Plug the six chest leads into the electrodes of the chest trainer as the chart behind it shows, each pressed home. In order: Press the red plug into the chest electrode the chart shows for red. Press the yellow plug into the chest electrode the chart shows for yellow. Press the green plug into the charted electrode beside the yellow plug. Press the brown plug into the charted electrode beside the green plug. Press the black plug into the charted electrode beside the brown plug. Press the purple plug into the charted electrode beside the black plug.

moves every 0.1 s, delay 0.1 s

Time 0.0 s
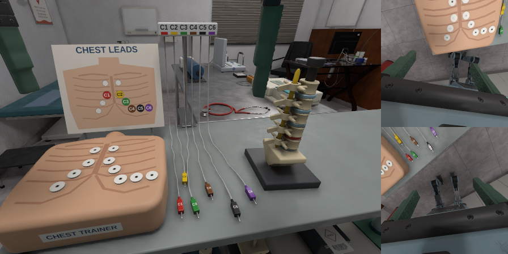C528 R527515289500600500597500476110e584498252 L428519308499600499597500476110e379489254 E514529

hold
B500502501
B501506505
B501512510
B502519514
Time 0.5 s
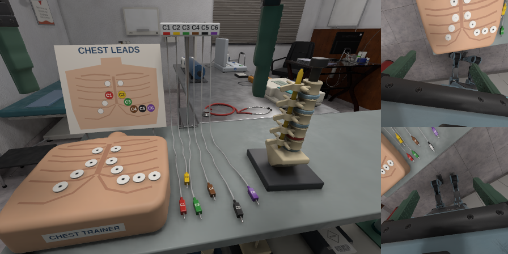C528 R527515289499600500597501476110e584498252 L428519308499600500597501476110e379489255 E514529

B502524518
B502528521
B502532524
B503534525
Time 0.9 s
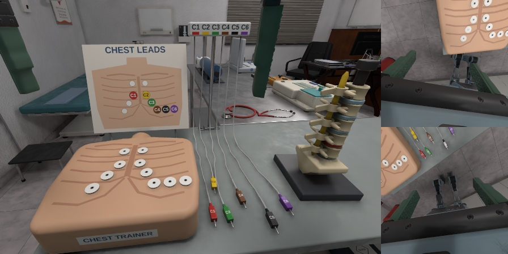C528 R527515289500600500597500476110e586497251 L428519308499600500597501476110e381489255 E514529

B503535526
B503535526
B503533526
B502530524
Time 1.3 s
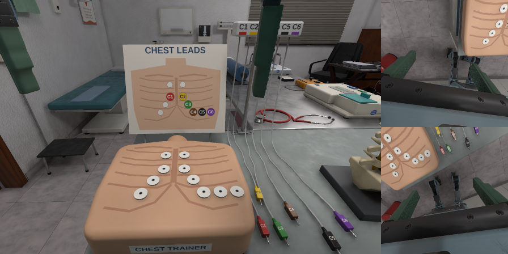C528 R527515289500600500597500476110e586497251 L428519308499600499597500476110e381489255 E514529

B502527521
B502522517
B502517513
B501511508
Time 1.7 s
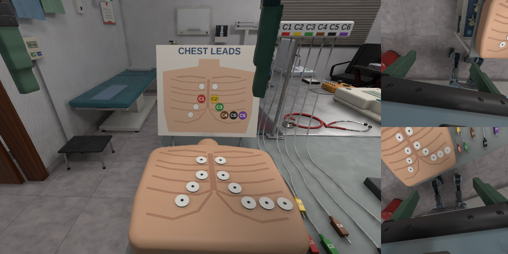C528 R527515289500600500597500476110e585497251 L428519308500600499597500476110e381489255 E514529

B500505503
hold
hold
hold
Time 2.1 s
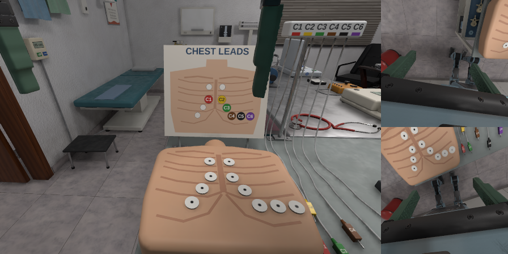C528 R527515289500600500597500476110e584498253 L428519308499600500597500476110e379489255 E514529

hold
hold
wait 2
E495501
E475503
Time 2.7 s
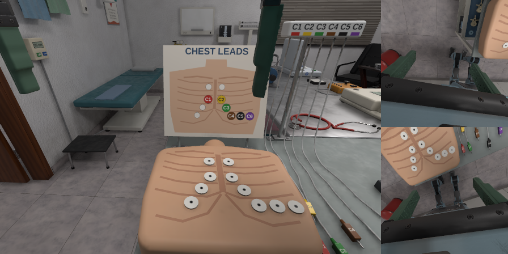C528 R527515289500600500597500476110e584497252 L428519308499600499597500476110e379489254 E514529

E443506
E410509
E385511
E376512
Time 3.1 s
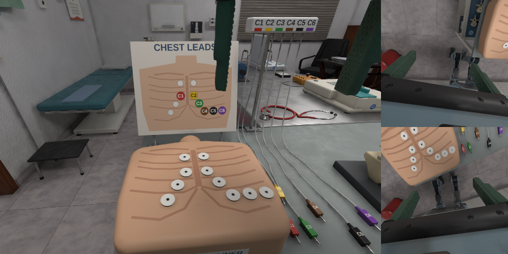C530 R514515294500600500600500495110e577497269 L414519294500600499600500495110e376489232 E503530

E382512
E405510
E440506
hold
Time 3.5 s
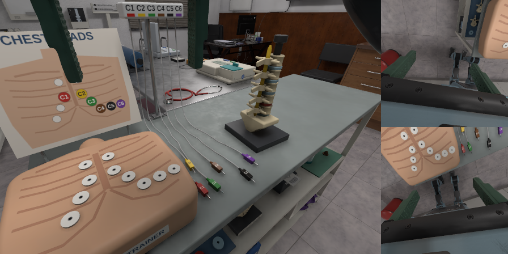C533 R479514295500600500590500544110e546496304 L391518246500600499590500544110e388488174 E474533

hold
hold
hold
hold
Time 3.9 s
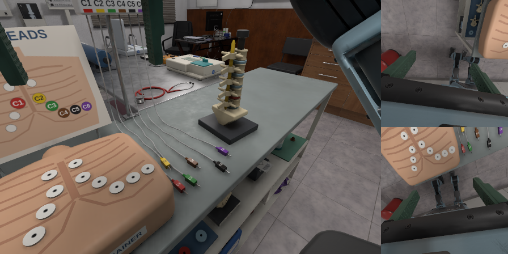C533 R472513293500600500585500553110e538496309 L390517235500600499585500553110e394488163 E468533

hold
R504509504496501499460
R508520509491502497460
R514534517484504495460
R519545523478505494460
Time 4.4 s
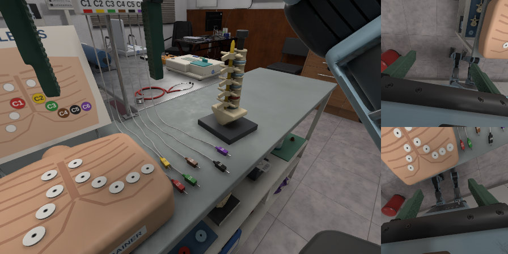C533 R474519296502600491586503551085e539499312 L390517235500600499585500553110e394488163 E468533

R522552526475505493460e524547529
R523554525475505493460e526544523
R522554523476505493500e525535516
R519553521478505493500e521534512
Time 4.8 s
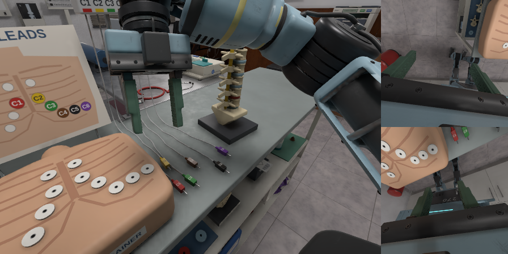C533 R484542306510589455590511542045e549518324 L390517235500600499585500553110e394487163 E468533

R513551515483504495500
R507549508488503496500
R502546503492502497500
R500542501494502498500
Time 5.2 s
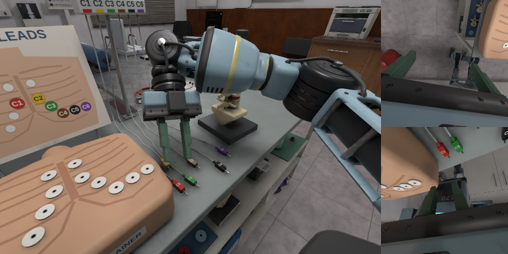C533 R489564312513574434593513534030e555533329 L390518235500600499585500553110e394488163 E468533

R500530500496501499500e500516502
R500518500498500500500e499508501
R500508500499500500500e501503500
hold
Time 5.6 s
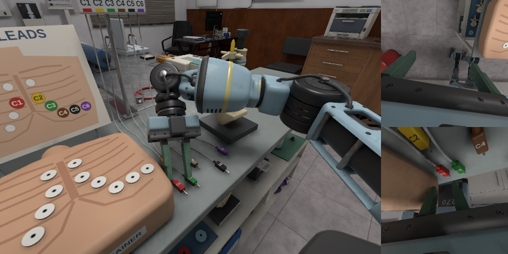C533 R489576312513570430594514532030e555541330 L390517235500600499585500553110e394488163 E468533

hold
hold
hold
R504503494500501500496
R508508489
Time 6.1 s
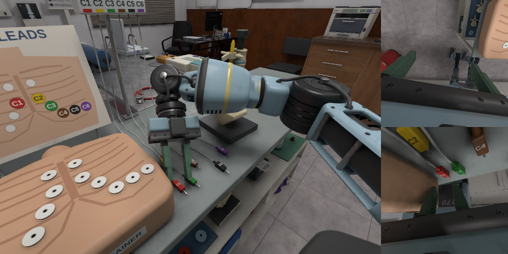C533 R489576312513570430594514532030e556541330 L390517235500600499585500553110e394488163 E468533

R508511489500501500500
R505512493500501500500
R500511499
R496508504
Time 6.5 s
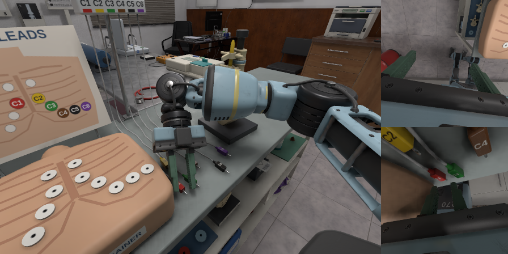C533 R492580308512570430594514530026e560544330 L390517235500600499585500553110e394488163 E468533

R494504507
R493501509
R494500508
R495500506
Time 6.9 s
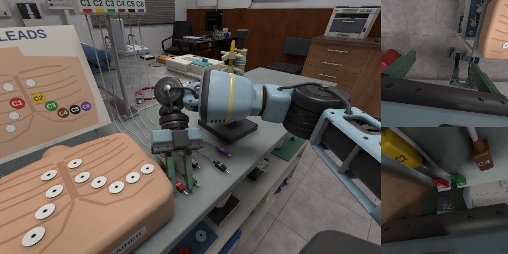C533 R489582311512570430594514530026e557545330 L390517235500600499585500553110e394488163 E468533

hold
hold
hold
R500500500500500500474
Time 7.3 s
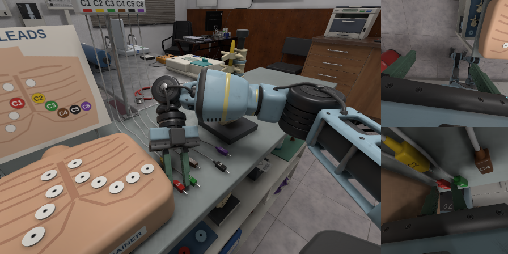C533 R488582312512570430594514530026e556545330 L390517235500600499585500553110e394488163 E468533

hold
hold
hold
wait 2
R500497500
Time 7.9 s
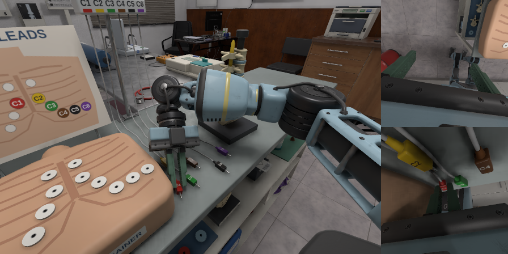C533 R488582312512570430594514530012e556545330 L390517235500600499585500553110e394488163 E468533

R500491500501500501500e500492500
R500479500504498504500e504483499
R501467500509494509500
R500459499514491514500
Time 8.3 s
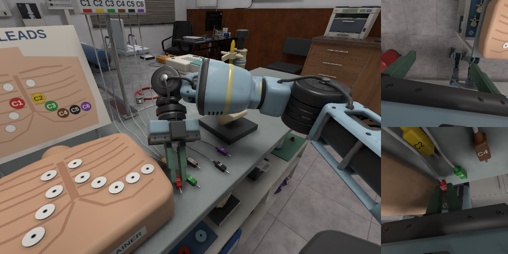C533 R488576312511574433593517533012e556541330 L390518235500600499585500553110e394488163 E468533

R499457499517488517500
R493461497519486519500
R482470494519486520500e501480496
R471479490519486521500e495482496
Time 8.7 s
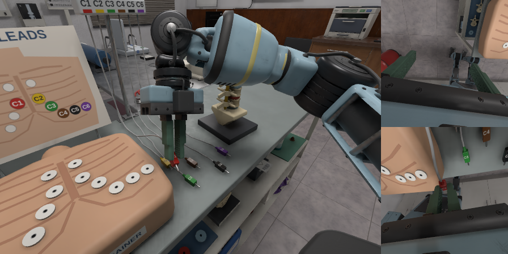C533 R486559311499590456579528555012e560531328 L390518235500600499585500553110e394488163 E468533

R463487488520487521500e490487497
R459491487520487521500e486492498
R457492486519486521500e485493498
R457493486519486521500e484495498
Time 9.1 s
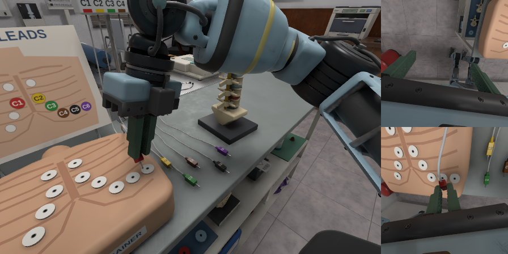C533 R470553306476595482555529578012e556525327 L390517235500600499585500553110e394488163 E468533

R457493486520486521500e485496498
R458494486520487521500e486497498
R459497487519487520500e486501499
R464503489517488518500e488507501
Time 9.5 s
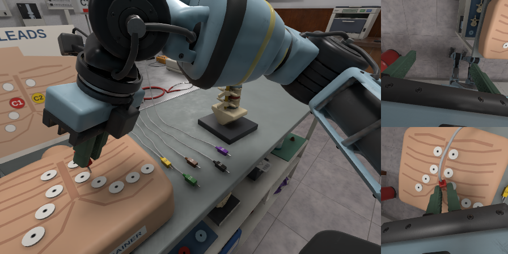C533 R451550300449586502530516594012e549523326 L390517235500600499585500553110e394487163 E468533

R470510492514490516500e492510502
R479513494511492512500
R487509496507495508500
R494505498503498504500
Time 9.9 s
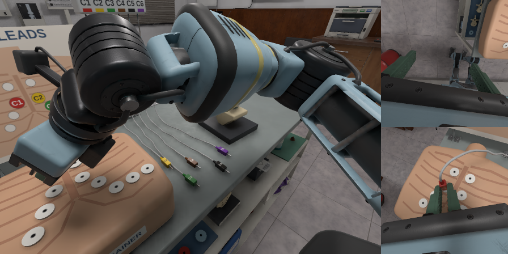C533 R440553296432573509514501599012e545526326 L390517235500600499585500553110e394487163 E468533

hold
R500500500500500500500
hold
R500500500
R500503501
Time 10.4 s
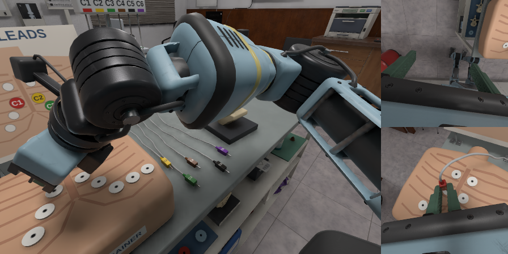C533 R439554296430571510513500599012e544527326 L390517235500600499585500553110e394487163 E468533

R499508502
R499510502
R499508501
R500506500
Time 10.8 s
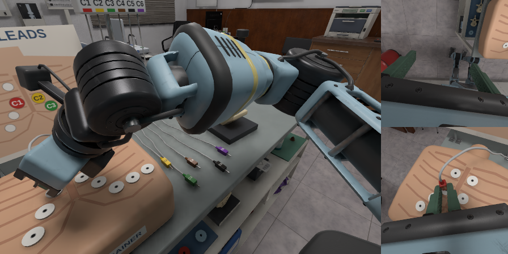C533 R438557297430571510513500599012e544529327 L390517235500600499585500553110e394487163 E468533

R500506500
R500506500
hold
hold
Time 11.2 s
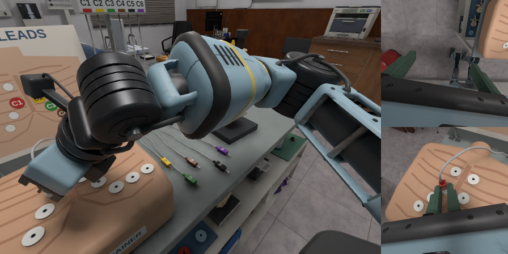C533 R438559297430571510513500599012e544530327 L390517235500600499585500553110e394487163 E468533

hold
R500506500
R500511500
R500513500
R500514500
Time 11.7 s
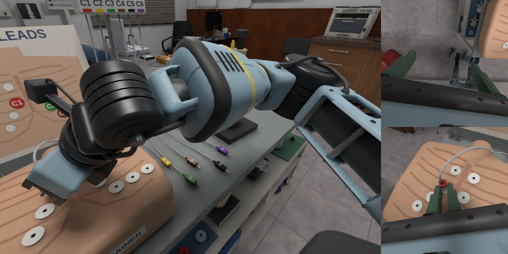C533 R438561297429570510513499599012e544531327 L390517235500600499585500553110e394488163 E468533

R500515500
R500514500
hold
R499513500
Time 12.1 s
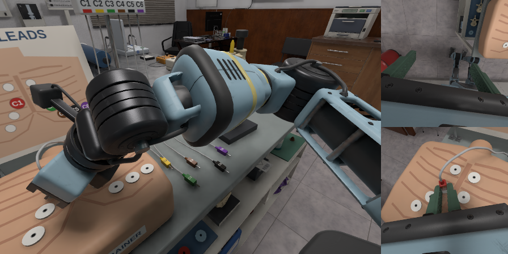C533 R438562297428568510514499599012e545533328 L390517235500600499585500553110e394488163 E468533

R499509500
R499504500
R499501500
R500499500
R500498500
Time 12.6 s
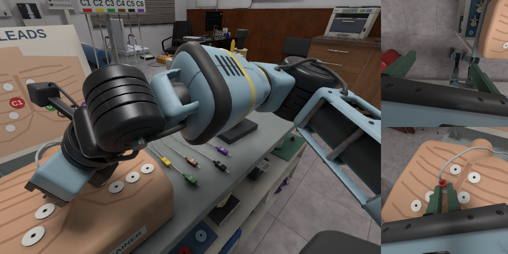C533 R438562297429570510513500599012e544532328 L390517235500600499585500553110e394487163 E468533

hold
hold
R500498500500500500521
hold
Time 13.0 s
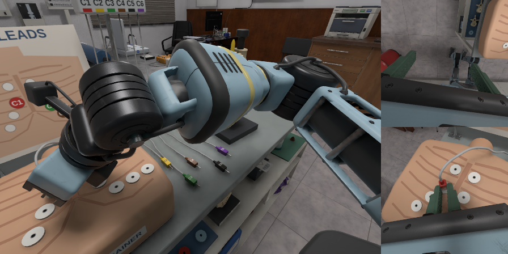C533 R438561297430571510513500599012e544532327 L390517235500600499585500553110e395487163 E468533

hold
hold
R502499500
R506494499
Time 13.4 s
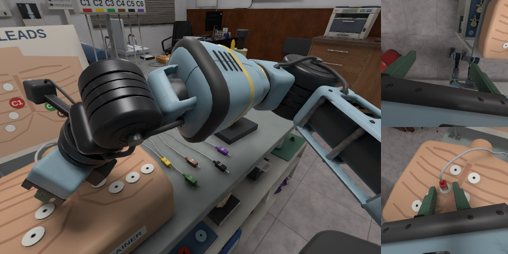C533 R438561297430571510513500599033e544531327 L390517235500600499585500553110e394487163 E468533

R514488501498501498500
R524484504495504494500
R530485511491508489500
R532491518486513483500e513484497
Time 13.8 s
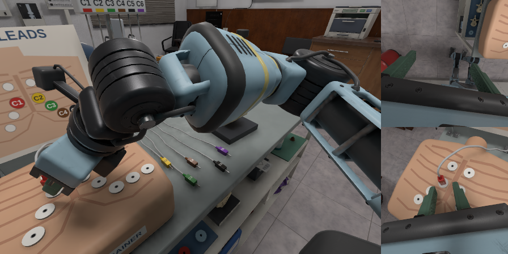C533 R444556297433574509516503599033e548528327 L390517235500600499585500553110e394487163 E468533

R532496523482515479500
R529500525480516477500
R527503526480517476500
R526504526480517476500
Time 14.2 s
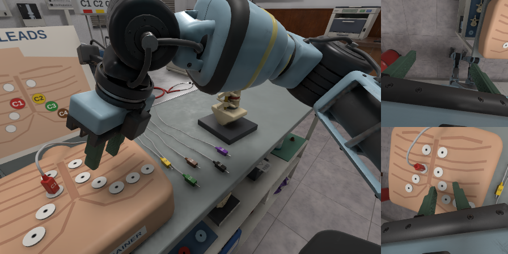C533 R458554307459591499539519590033e552524327 L390518235500600499585500553110e394488163 E468533

R526505526481516477500
R525506526481516477500
R525505526481517477500e488501499
R525506526481516476500e487497497
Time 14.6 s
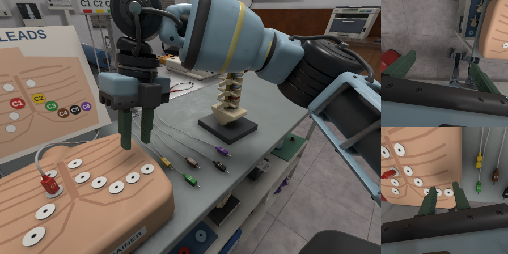C533 R469556318489597477567524570033e549525327 L390518235500600499585500553110e394488163 E468533

R522510524481516477500e484498497
R516520520481516477500e478503497
R509530515483515479500e475509497
R503538510486513482500e474515497
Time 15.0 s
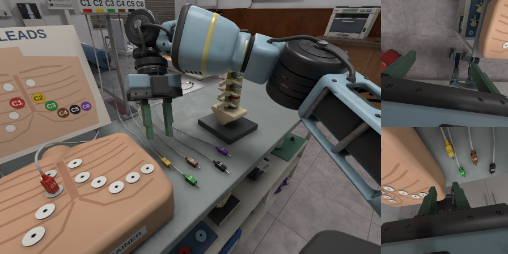C533 R479561328513585449589513544033e541525325 L390517235500600499585501553110e394488163 E468533

R500537506489510487500e475516498
R499525503494505492500e482510497
R499513501498502497500e490505499
R500506500
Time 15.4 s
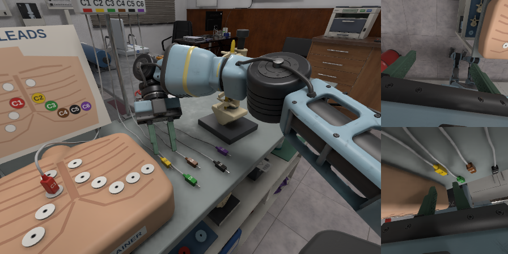C533 R479575331520571433596501529033e531531324 L390517235500600499585500553110e394487163 E468533

R500502500500500500500
hold
hold
R500505500
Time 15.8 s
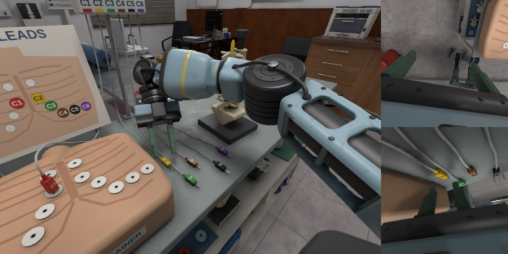C533 R479576331520571432596500529033e531531324 L390517235500600499585500553110e394487163 E468533

R501510499500501500500
R501512499
R501511500
R500509501
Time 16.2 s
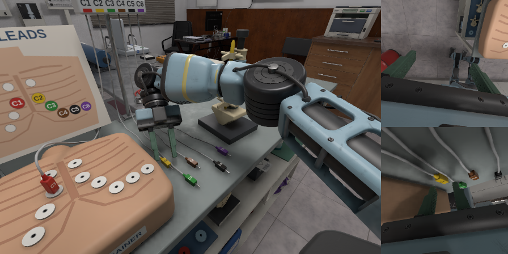C533 R479580331520571432596500528033e532533325 L390517235500600499585500553110e394487163 E468533

R500506501
R500503500
hold
hold
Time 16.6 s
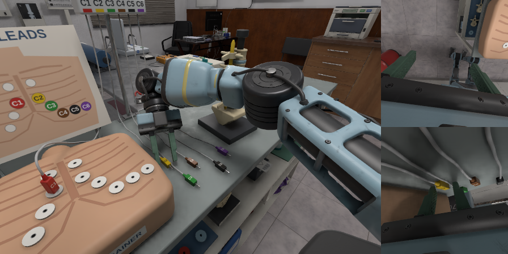C533 R480582331520571432596500528033e532534325 L390517235500600499585500553110e394487163 E468533

R499500500500500500467
hold
R500500500
hold
hold
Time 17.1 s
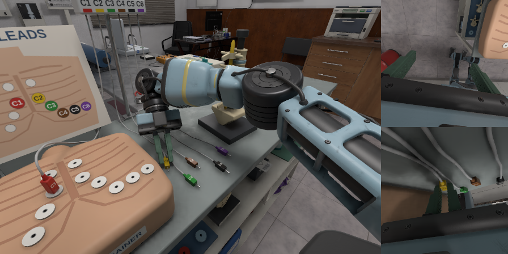C533 R479582331520571432596500528012e531534325 L390517235500600499585500553110e394487163 E468533

hold
hold
hold
hold
R500493500501500500500
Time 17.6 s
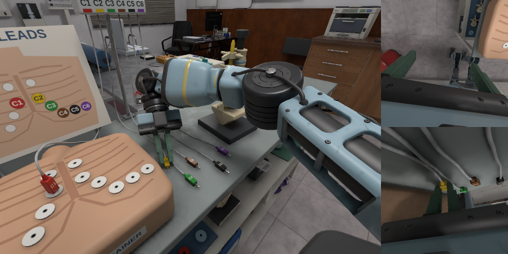C533 R479582331520571432596500528012e531534325 L390517235500600499585500553110e394487163 E468533

R500484500502499502500
R500472499506495507500
R500462499510491512500e518467497
R500457499514487517500e524461495
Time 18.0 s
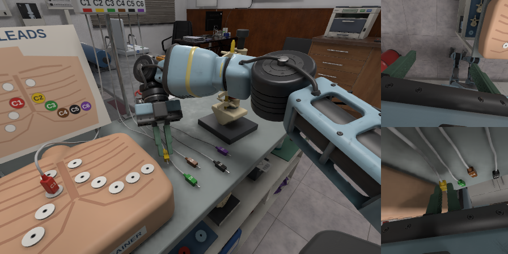C533 R479574331518576438594505533012e534530325 L390517235500600499585500553110e394487163 E468533

R499458498517485520500
R493465493518485522500
R486475488518485522500
R479485483518484521500
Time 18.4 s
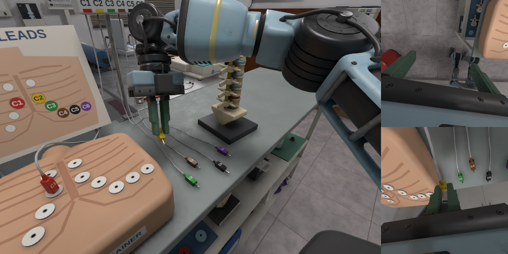C533 R477557329503593462580520556012e546515323 L390517235500600499585500553110e394488163 E468533

R475491480518484521500e516503503
R473494479518484522500e514511506
R473495479517485522500
R473494478517484522500e510507503
